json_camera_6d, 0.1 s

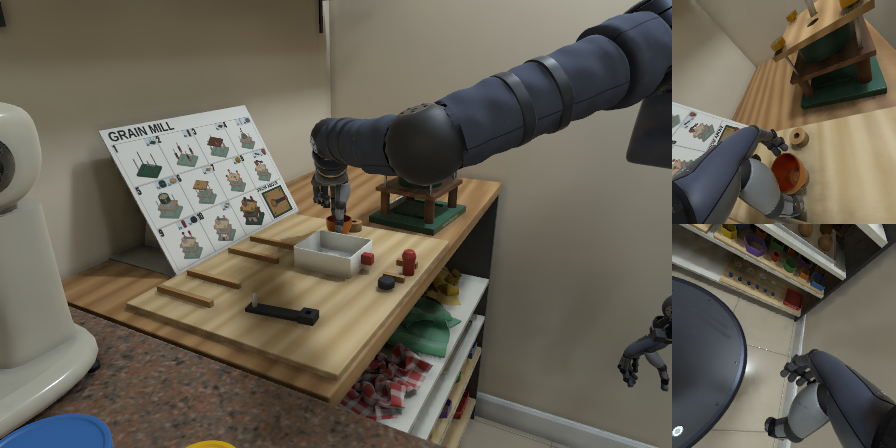R 791 406 1224, 25 97 6, -60 11 79, 60, tips 15 9 125, 21 84 126, 4 85 125, -12 85 122, -28 87 109. L 6 -7 1019, 1 93 36, 1 36 -93, 66, tips 15 -6 125, 24 -87 125, 6 -87 125, -10 -41 65, -22 -39 59. Camera 1308, -1 -94 -35
{"right": {"position": [0.791, 0.406, 1.224], "rotation": [-0.759, 0.237, -0.607, -0.600, 0.108, 0.793], "gripper": 0.060, "thumb": [0.015, 0.009, 0.125], "index": [0.021, 0.084, 0.126], "middle": [0.004, 0.085, 0.125], "ring": [-0.012, 0.085, 0.122], "little": [-0.028, 0.087, 0.109]}, "left": {"position": [0.006, -0.007, 1.019], "rotation": [1.000, -0.012, 0.010, 0.014, 0.358, -0.933], "gripper": 0.066, "thumb": [0.015, -0.006, 0.125], "index": [0.024, -0.087, 0.125], "middle": [0.006, -0.087, 0.125], "ring": [-0.010, -0.041, 0.065], "little": [-0.022, -0.039, 0.059]}}

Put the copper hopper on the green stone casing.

{"right": {"position": [0.791, 0.405, 1.224], "rotation": [-0.759, 0.237, -0.607, -0.600, 0.109, 0.793], "gripper": 0.060, "thumb": [0.015, 0.009, 0.125], "index": [0.021, 0.084, 0.126], "middle": [0.004, 0.084, 0.125], "ring": [-0.012, 0.085, 0.122], "little": [-0.027, 0.087, 0.109]}, "left": {"position": [0.009, -0.008, 1.019], "rotation": [1.000, -0.012, 0.010, 0.014, 0.359, -0.933], "gripper": 0.057, "thumb": [0.015, -0.013, 0.125], "index": [0.024, -0.079, 0.125], "middle": [0.006, -0.079, 0.125], "ring": [-0.010, -0.041, 0.066], "little": [-0.021, -0.039, 0.060]}}
